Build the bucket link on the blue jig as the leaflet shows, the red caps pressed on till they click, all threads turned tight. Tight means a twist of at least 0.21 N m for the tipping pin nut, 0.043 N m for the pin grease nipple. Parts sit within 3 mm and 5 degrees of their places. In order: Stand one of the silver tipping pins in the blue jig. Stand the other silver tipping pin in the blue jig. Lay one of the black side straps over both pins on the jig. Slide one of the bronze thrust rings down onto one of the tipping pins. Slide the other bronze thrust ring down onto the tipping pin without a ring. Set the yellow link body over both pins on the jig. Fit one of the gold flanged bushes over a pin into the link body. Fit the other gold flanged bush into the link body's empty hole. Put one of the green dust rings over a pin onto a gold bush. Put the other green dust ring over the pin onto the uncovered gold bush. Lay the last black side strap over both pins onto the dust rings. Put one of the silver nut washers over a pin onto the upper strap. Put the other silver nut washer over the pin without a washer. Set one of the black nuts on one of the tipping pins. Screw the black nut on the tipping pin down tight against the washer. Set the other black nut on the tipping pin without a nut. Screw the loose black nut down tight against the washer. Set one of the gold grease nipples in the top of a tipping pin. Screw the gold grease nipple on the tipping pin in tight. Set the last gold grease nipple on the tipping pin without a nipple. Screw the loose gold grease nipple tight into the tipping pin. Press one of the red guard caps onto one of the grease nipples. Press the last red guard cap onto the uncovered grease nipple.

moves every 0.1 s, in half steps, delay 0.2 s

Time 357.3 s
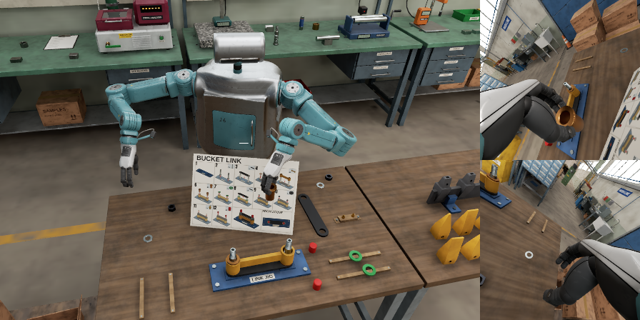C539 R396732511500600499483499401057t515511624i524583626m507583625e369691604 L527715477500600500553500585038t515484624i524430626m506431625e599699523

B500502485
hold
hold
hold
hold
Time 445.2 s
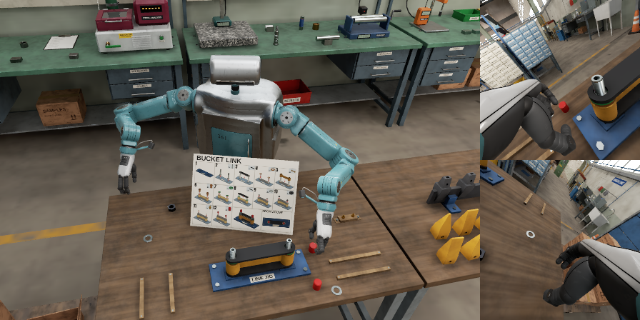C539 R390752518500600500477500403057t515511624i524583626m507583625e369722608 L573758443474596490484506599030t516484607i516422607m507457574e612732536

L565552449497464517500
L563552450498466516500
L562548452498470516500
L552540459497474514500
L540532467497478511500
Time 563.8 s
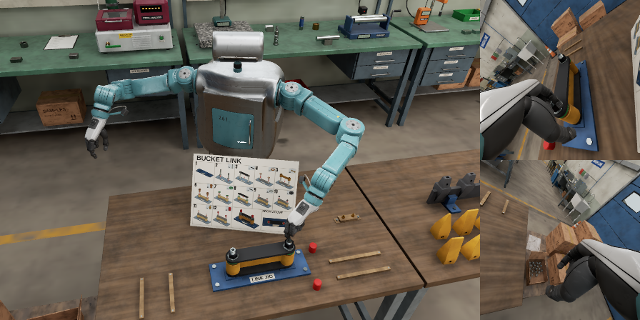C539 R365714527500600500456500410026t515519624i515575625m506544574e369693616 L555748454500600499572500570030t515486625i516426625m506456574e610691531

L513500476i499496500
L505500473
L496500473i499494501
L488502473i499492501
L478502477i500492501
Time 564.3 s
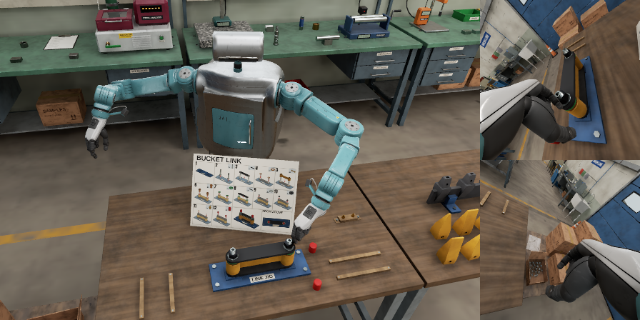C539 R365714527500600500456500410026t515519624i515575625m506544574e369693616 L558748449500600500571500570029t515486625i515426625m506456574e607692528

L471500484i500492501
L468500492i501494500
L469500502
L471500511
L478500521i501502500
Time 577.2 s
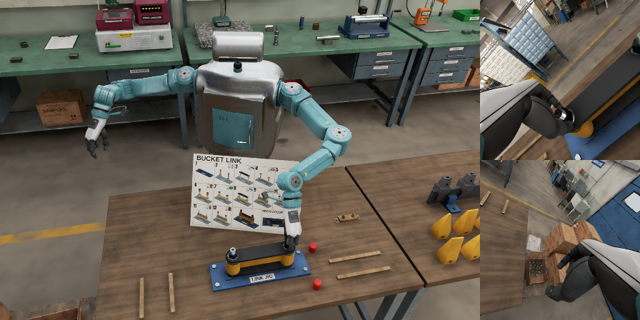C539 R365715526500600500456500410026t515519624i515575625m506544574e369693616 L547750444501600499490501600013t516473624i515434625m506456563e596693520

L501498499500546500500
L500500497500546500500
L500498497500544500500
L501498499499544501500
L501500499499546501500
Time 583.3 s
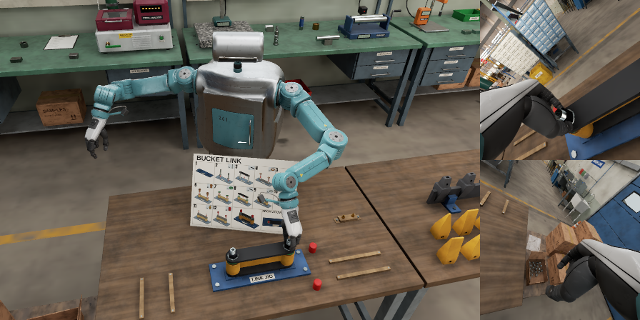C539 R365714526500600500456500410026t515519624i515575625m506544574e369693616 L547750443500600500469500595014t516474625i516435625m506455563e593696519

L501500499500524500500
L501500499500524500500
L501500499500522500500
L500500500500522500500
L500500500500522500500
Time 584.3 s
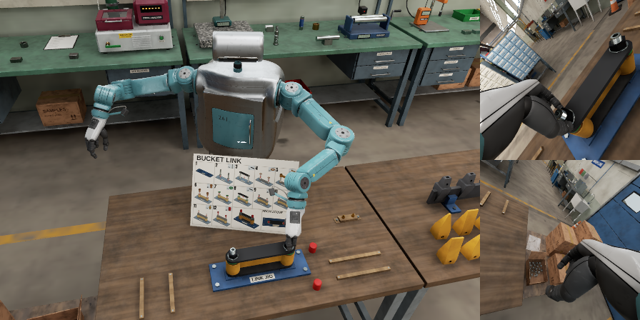C539 R365714526500600500456500410026t515519624i515575625m506544574e369692616 L547750444501600500510500599014t516474625i516435625m506455563e599694522

L501500499500522500500
L501500499500522500500
L501500499500524500500
L501500499500524500500
L501500499500522500500
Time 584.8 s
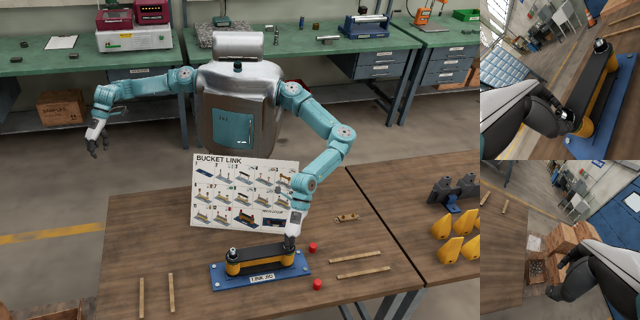C539 R365715526500600500456500410026t515519624i515575625m506544574e369692616 L547750444501600500530500595014t517474625i516435625m506455563e600694523

L501500499500522500500
L501500499500522500500
L501500499500524500500
L501500499500524500500
L501500499500522500500
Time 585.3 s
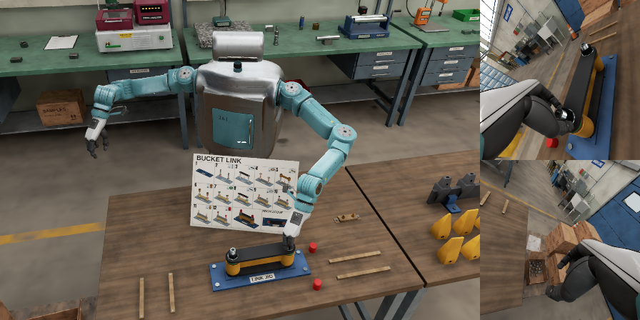C539 R365714526500600500456500410026t515519624i515575625m506544574e369692616 L547750443501600499549500587014t517474625i516435625m506455563e601694523

L501500499500522500500
L500500500500524500500
L500500500500524500500t498479494
L501500499500522500500
L501500499500522500500
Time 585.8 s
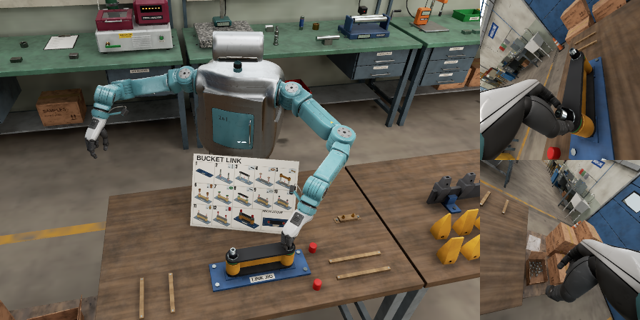C539 R365715526500600500456500410026t515519624i515575625m506544574e369692616 L547750443500600499566500575014t518474625i516435625m506455563e599695523

L501500499500524500500
L501500499500524500500
L501500499500524500500
L501500499501522499500
L500500500501522499500
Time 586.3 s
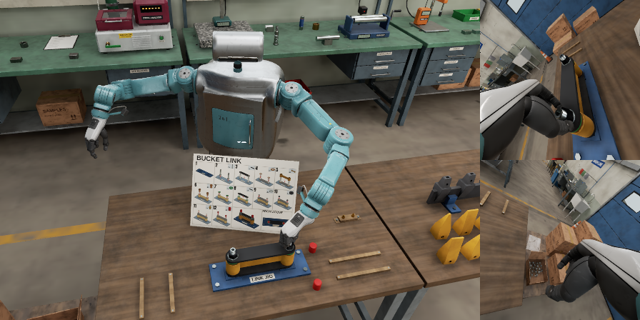C539 R365714526500600500456500410026t515519624i515575625m506544574e369692616 L547750443500600499580501560014t517473625i516434625m506455563e596697521

L501500499500524500500
L501500499500524500500
L500500500500518500500
hold
hold
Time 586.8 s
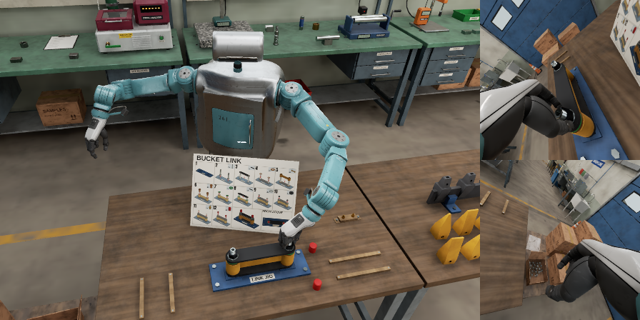C539 R365714527500600500456500410026t515519624i515575625m506544574e369692616 L547750443500600499591500542014t517473625i516434625m506455563e592697519

Lt497481494i502518494
Lt499491498i501509498
Lt501500500i501500500
L501500499t500501500i500499500
Lt500502500i500499500
Lt499502500i500499500
Lt499503500i500497500
Lt499506500i500492500m500501505
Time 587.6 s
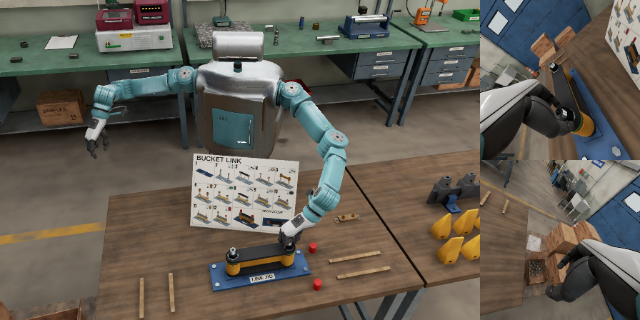C539 R365715526500600500456500410026t515519624i515575625m506544574e369692616 L547750443500600499591500540018t517476625i516431626m506455563e591697518

Lt499505500i500494500m500502507
Lt499504500m500502508
Lt499501500m500500506
Lm500499504
Lm500499503
Lt499500500
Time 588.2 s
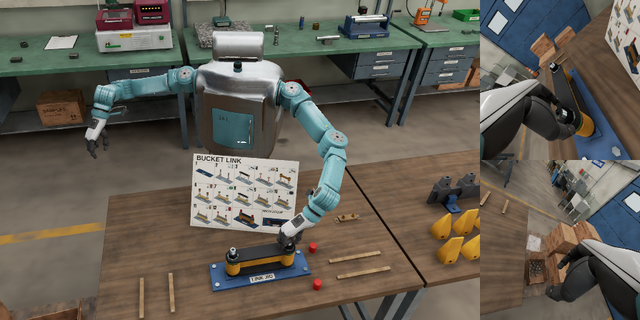C539 R365714526500600500456500410026t515519624i515575625m506544574e369692616 L547750443500600499591500540025t516481625i516425626m506457572e591697518

hold
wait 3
L500500500503498500500i500501500
L499500501503490500500
L500500500501464499500e532492516
L500500500500434500500
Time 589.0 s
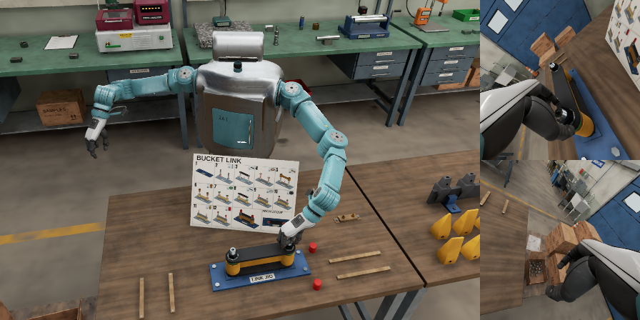C539 R365715526500600500456500410026t515519624i515575625m506544574e369692616 L547750443500600500590500543025t515481625i516425626m506456574e591697518

L500498500499420501500
L499498501499418501500
L499500501500418500500t500497500i500502500e513504510
L497500500500410500500t500494499i500506499m500500499e493526501
L500500497499404501500t500497500i500503500m499500500
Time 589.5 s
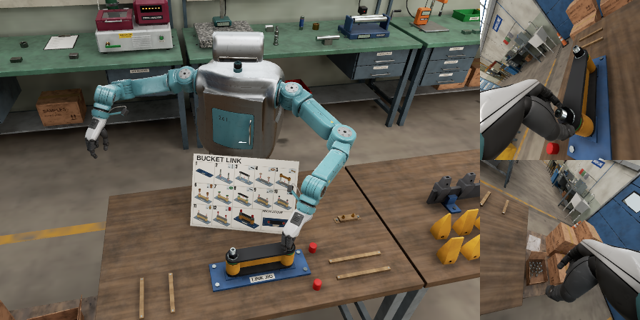C539 R365714526500600500456500410026t515519624i515575625m506544574e369693616 L547750444501600501545499590025t515481625i516426626m506456574e600695523

L500498497499432501500t500494500i500506500
L501498499m500500501
Lt500495500i500506500
Lt500500499i500506500
L500502500500502500500t500495499i500505499
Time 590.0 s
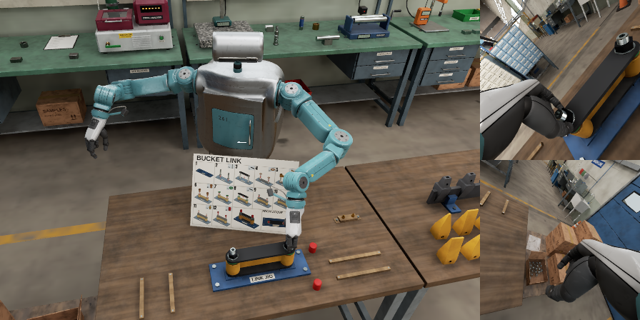C539 R365714526500600500456500410026t515519624i515575625m506544574e369693616 L547749444500600500500500600016t515475625i516433626m506456574e597698522

Lt500487497i501511497m500500497
L501502501500502500500t501479495i502517494
Lt502478493i503519493m500500497
Lt502478493i503520493m500500497
Lm500500497
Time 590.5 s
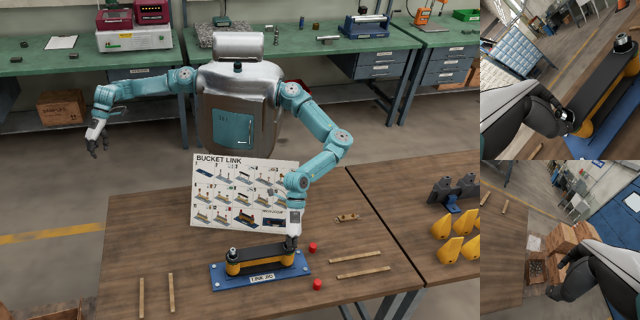C539 R365715526500600500456500410026t515519624i515575625m506544574e369693616 L547750444500600500501500600013t516473624i516434625m506456571e598699522

Lt501479494m500500497
L501500499500504500500m500500497
L501500499500512500500
L500500500500520500500m500500497
L500500500500522500500
L500500500500522500500m500500497
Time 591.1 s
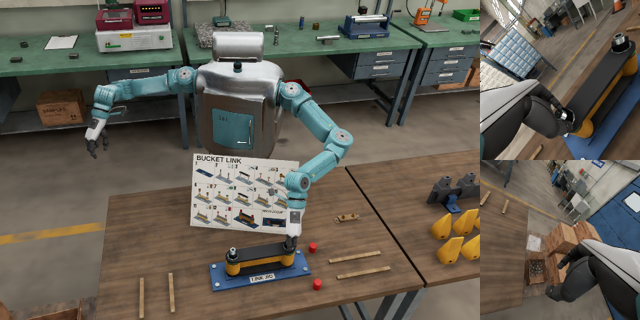C539 R365715526500600500456500410026t515519624i515575625m506544574e369693616 L547750444500600500507500600013t516473624i515434625m507456567e598698523

L500500500500522500500
L501500499500522500500
L500500500500522500500t499479494m500499498
L500500500500522500500
L500500500500522500500
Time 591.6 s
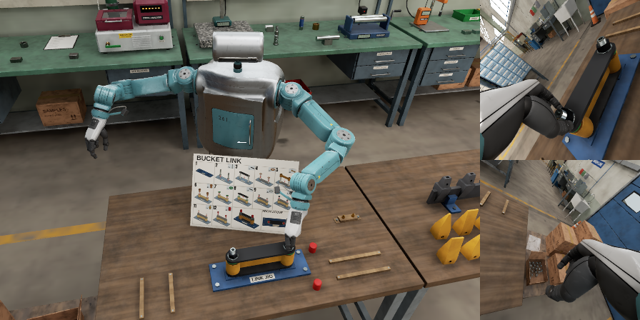C539 R365714526500600500456500410026t515519624i515575625m506544574e369693616 L547750444500600500526500596013t517473624i515434625m507456564e600698523

L500500500500522500500
L500500500500522500500t497479494i504521493
L500500500500522500500
L500500500500522500500
L500500500500524500500
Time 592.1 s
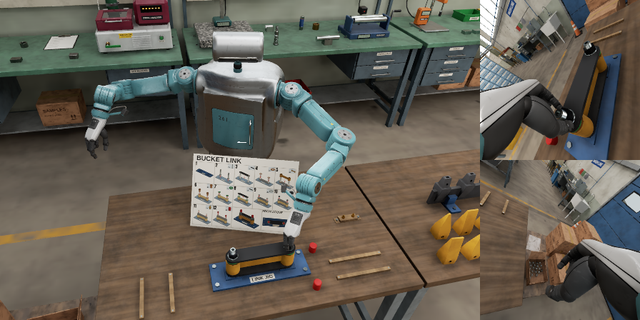C539 R365715526500600500456500410026t515519624i515575625m506544574e369693616 L547750444500600500545500590013t517473625i515434625m507455562e600698524

L500500500500524500500
L500500500500522500500
L500500500500522500500
L500500500501522501500
L500500500501522501500
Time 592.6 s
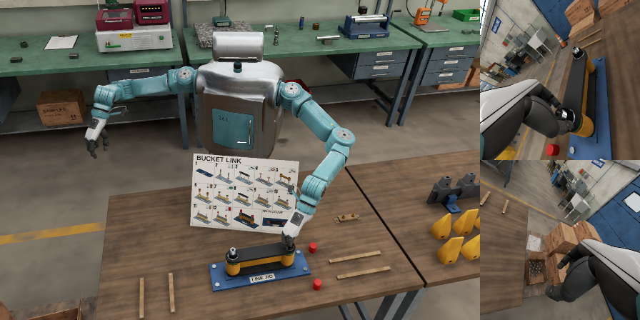C539 R365714526500600500456500410026t515519624i515575625m506544574e369693616 L547750444500600500561500579013t517473625i516434626m507455562e599698523

L500500500500522500500t496479494
L500500500500524500500
L500500500500524500500
L500500500500522500500
L500500500500520500500
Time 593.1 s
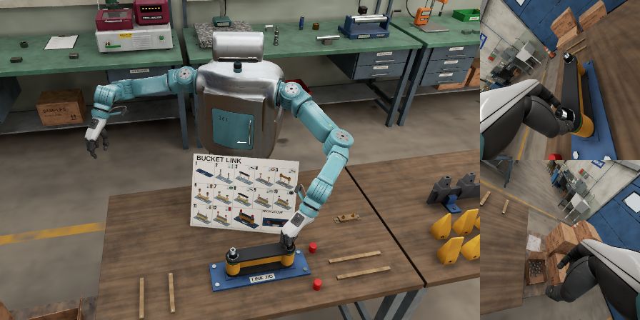C539 R365714526500600500456500410026t515519624i515575625m506544574e369693616 L547750444500600501576500565013t517473625i516434626m507455562e597699522

L500500500500514500500
L500500500500510500500
L500500500500510500500
L500500500500508500500t495479494
L500500500500508500500
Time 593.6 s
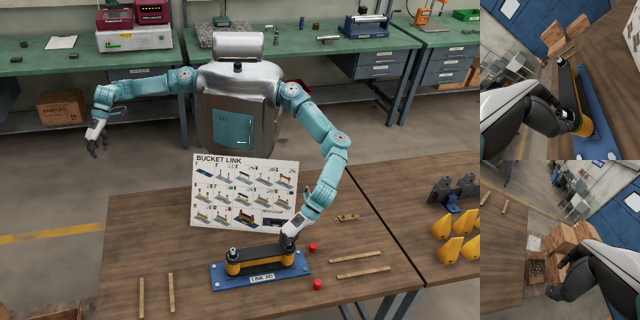C539 R365714526500600500456500410026t515519624i515575625m506544574e369693616 L547750444500600500584500555013t517473625i516434626m507455562e594699520

L500500500500508500500
L500500500500508500500
L500500500500510500500t494479493
L500500500500510500500
L500500500500508500500
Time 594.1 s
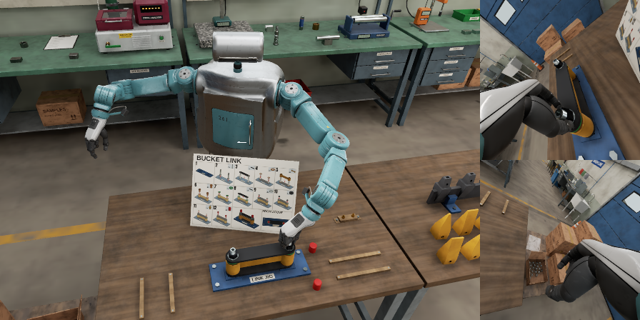C539 R365714526500600500456500410026t515519624i515575625m506544574e369693616 L547749444500600500587500549013t517473625i516434626m507455562e593699519

L500500500500508500500
L500500500500512500500
L500500500500518500500
L500500500500522500500
L500500500500522500500t493480493
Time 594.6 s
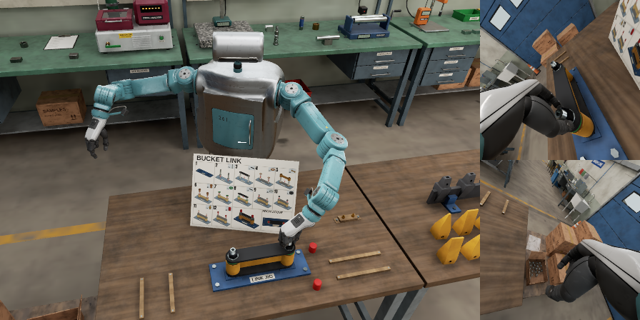C539 R365714526500600500456500410026t515519624i515575625m506544574e369693616 L547749444500600500591500542013t517473625i516434626m507455562e590699518

L500500500500522500500
L500500500500524500500
L500500500500520500500
L500500500500512500500
hold
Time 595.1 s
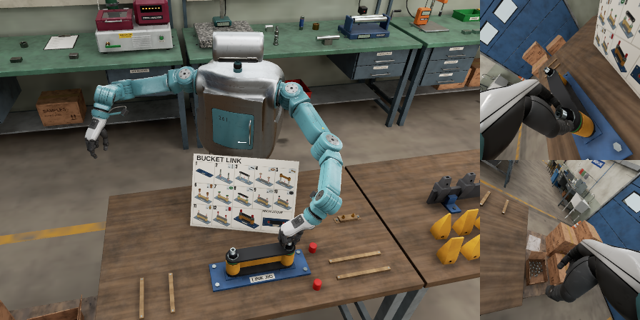C539 R365714526500600500456500410026t515519624i515575625m506544574e369693616 L547750443500600500597500524013t517473625i515434626m507455562e583698515

hold
Lt495484495i503518494
Lt497494499i501507499
Lt500501500i500499500
Lt500501500i500499500
Lt500501500i500498500
Lt499502500i500498500
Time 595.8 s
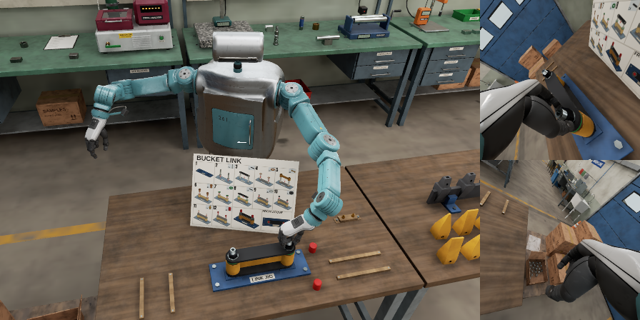C539 R365714526500600500456500410026t515519624i515575625m506544574e369693616 L547749443500600500598500521016t518475625i515432626m507455562e582698514

Lt499505500i500495500m500500501
Lt498507499i500494499m500501506
Lt498505500m500501508
Lm500501508
Lt499500500i500499500m500500506
hold
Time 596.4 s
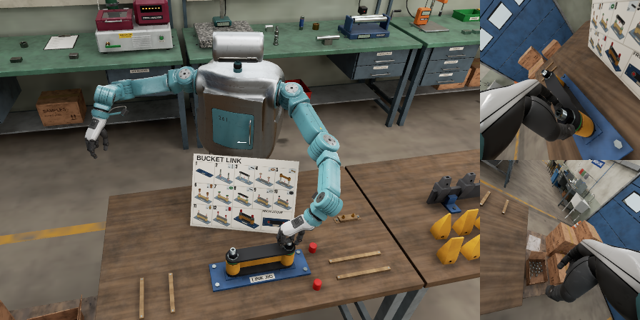C539 R365715526500600500456500410026t515519624i515575625m506544574e369693616 L547750443500600500598500521026t516482625i515426625m507456569e582698514

Lm500500502
Lm500500501
hold
Lm500500501
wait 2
L500486500
L500468500
L500442500
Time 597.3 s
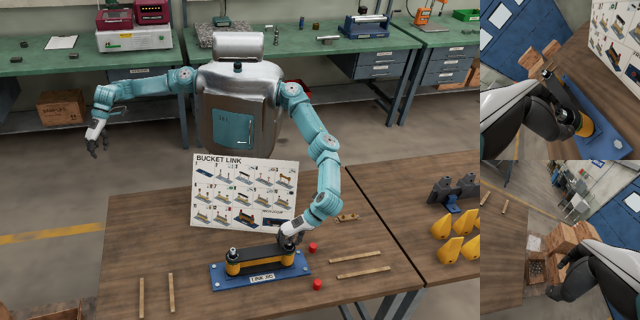C539 R365715526500600500456500410026t515519624i515575625m506544574e369693616 L547749443500600500598500521026t515481624i515425625m507456574e582697514

L503428503500498500500t500497500i500502500e518466499
L521434513500492500500t500495500i500508500e545472512
L535450525500488500500i500510500
L529474522500490500500t500495500i500504500
Lt500496500i500504500
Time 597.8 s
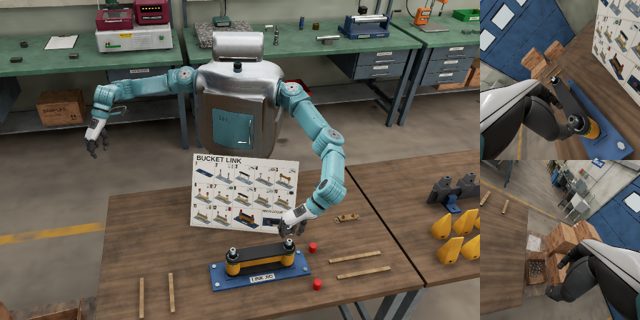C539 R365715526500600500456500410026t515519624i515575625m506544574e369693616 L550734445500600500597500524020t515478624i515429625m507456574e591692517

Lt500496500
Lt500498500
Lt500492498i501509498m500500498
Lt499497499i500502499m499500500
Lt499500500i500498500e492514497
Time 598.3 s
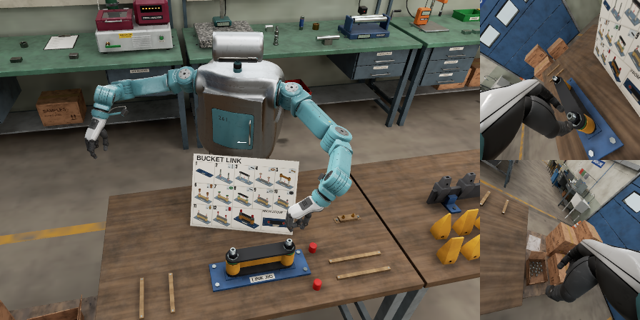C539 R365715526500600500456500410026t515519624i515575625m506544574e369693616 L552732447500600500596500527012t516473625i515435625m507456574e594692518

Lm500500501e487524495
Lt500502501e486526497
L500500500e486524497
Le483524497
Le483524497
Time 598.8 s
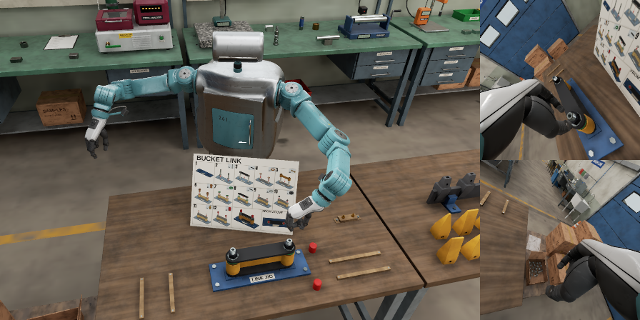C539 R365714526500600500456500410026t515519624i515575625m506544574e369692616 L552732447500600500596500527011t515472624i516435625m506456574e591697518

Le482522495
hold
hold
hold
L535514525501488501500
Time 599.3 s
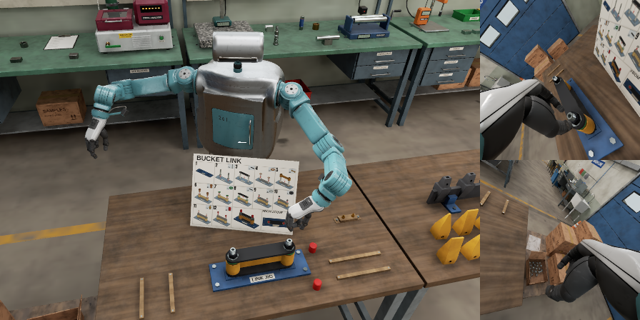C539 R365715526500600500456500410026t515519624i515575625m506544574e369693616 L552732447500600500596500527011t515472625i516435625m506456574e588701518

L570530550501476501500
L588536563500470500500
L585534563500470500500
L582534563501470501500
L582534560501470501500
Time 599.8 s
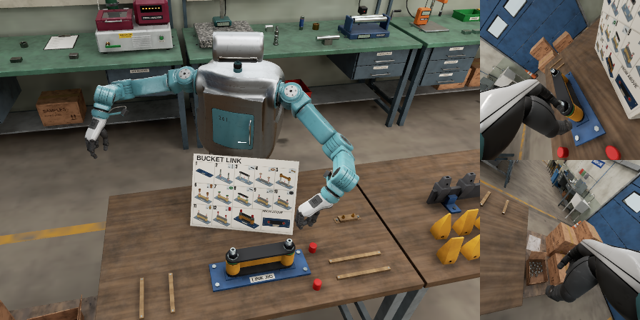C539 R366714526500600500456500410026t515519624i515575625m506544574e369693616 L566738457500600500590500543011t515472625i515435625m506456574e607707533

L572530553500474500500
L561526544500478500500e557446565
L554524539503480500500
L546518534503484500500e534430542
L532514525500488500500e521456530
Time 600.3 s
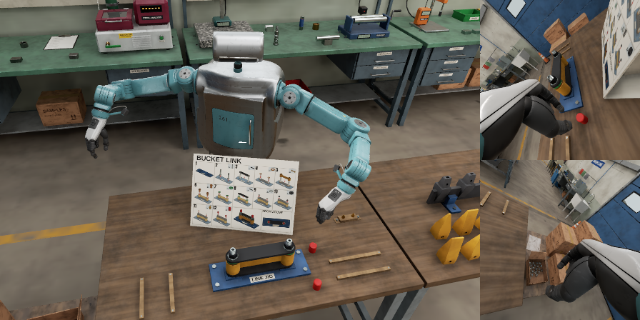C539 R365714526500600500456500410026t515519624i515575625m506544574e369693616 L585746470500600500578500563011t515472625i515435625m506456574e625696553

L525514520500490500500e512488527
L526514522503490500500
L531514523501490499500
L532514522500488500500
L549522536500482500500
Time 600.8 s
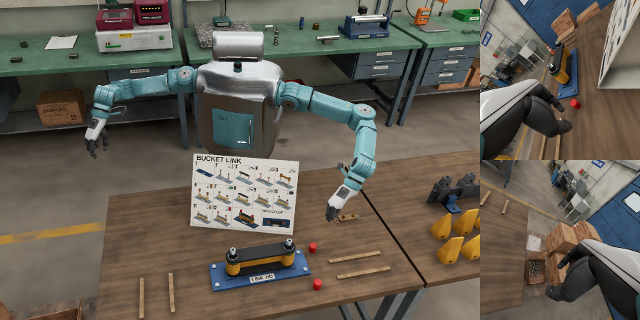C539 R365714526500600500456500410026t515519624i515575625m506544574e369692616 L593749476499600501570500571011t515472625i515435625m506456574e629695561

L568530551500474500500
L584536561501470499500
L586536561501470499500
L581534558501470499500
L575532555501472499500
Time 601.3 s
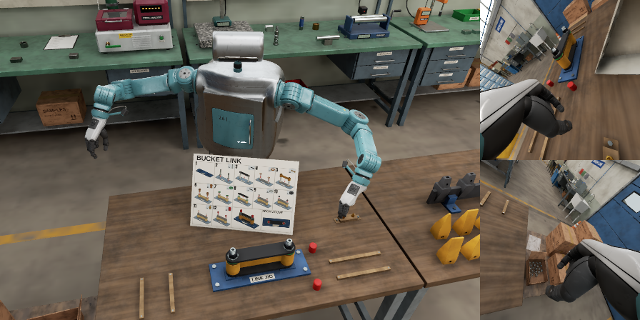C539 R365714526500600500456500410026t515519624i515575625m506544574e369692616 L610756488499600500554500584011t515472625i515435625m506456574e628710579

L564528547501476499500
L553522538501480499500
L536516526501486499500
L524510516500492500500
L513506507500496500500
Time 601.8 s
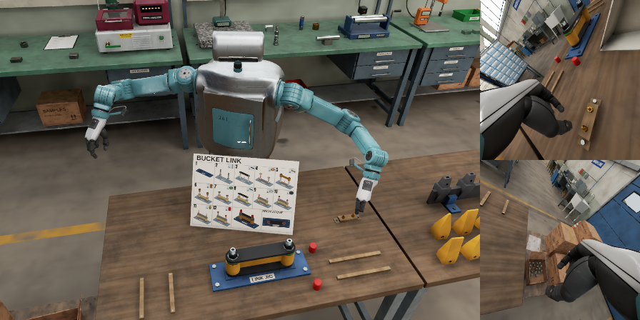C539 R365714526500600500456500410026t515519624i515575625m506544574e369692616 L627763500500600501534500594011t515472625i515435625m506456574e625716592

hold
hold
L499500501
hold
L500500500
hold
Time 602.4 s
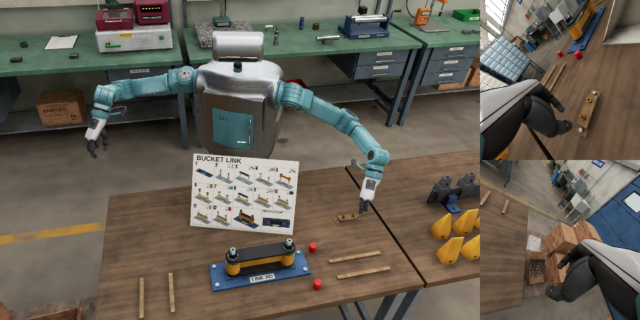C539 R365714526500600500456500410026t515519624i515575625m506544574e369692616 L629764502500600501532500595011t515472625i515435625m506456574e625716593

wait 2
L489510503500498500500
L480524505499496499500e497504514
L477538508
L481544507500498500500
L489538503
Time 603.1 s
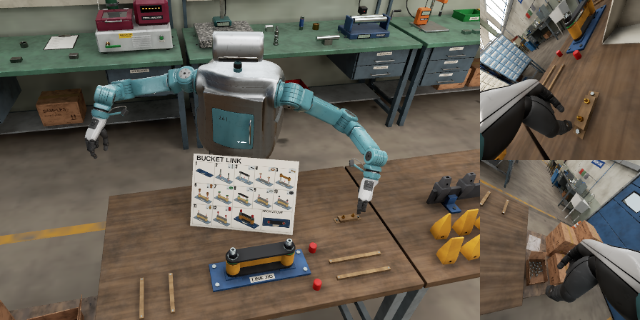C539 R365715526500600500456500410026t515519624i515575625m506544574e369693616 L627767502500600500530500595011t515472625i515435625m506456574e624717595

L496528501
L500514500
hold
L500500500
Lt500496500i500501501
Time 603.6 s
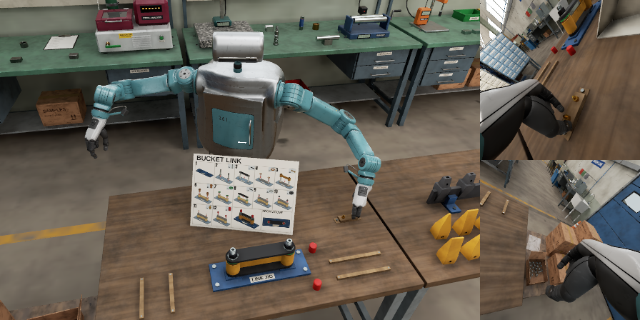C539 R365714526500600500456500410026t515519624i515575625m506544574e369693616 L625775503500600500530500595011t515472625i515435625m506456574e623719595

Lt500494500i500503501
Lt500494500i500504500
Lt500495500i500507500
Lt500495500i500507500
Lt500495500
Lt500500499i501507500
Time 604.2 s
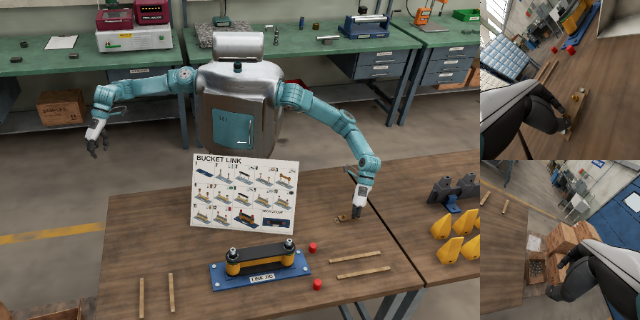C539 R365714526500600500456500410026t515519624i515575625m506544574e369693616 L625775503500600500530500595002t515465625i515440626m506456574e623719595

Lt500497499i501504499
Lt500493498i501508497m500500499
Li501507497m500500497
Lt501491497i501504497
Lt502490497m500500497
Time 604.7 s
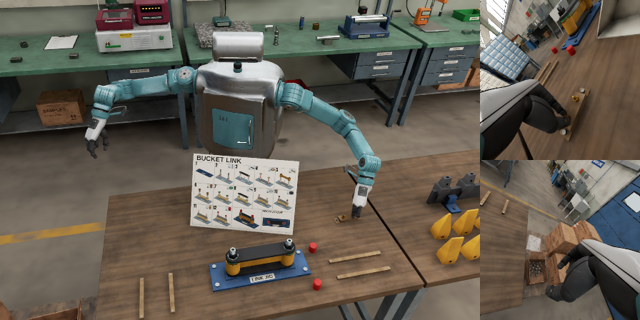C539 R365715526500600500456500410026t515519624i515575625m506544574e369693616 L624774503500600500530500595000t515465625i516447626m506456574e623719595

Li501503498m500500497
Lt501493498m500500497
hold
hold
L501486499
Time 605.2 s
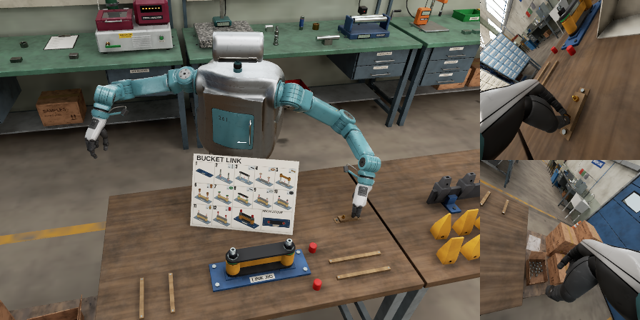C539 R365715526500600500456500410026t515519624i515575625m506544574e369693616 L625774503500600500530500595000t515462624i517445626m507456569e623719595

L497470494
L485456473497496500500i501507497m500500499
L470452448497494500500t501492498i501509497m500500498
L456454425497494500500
L451460411499492499500t501490497i501510497m500500497
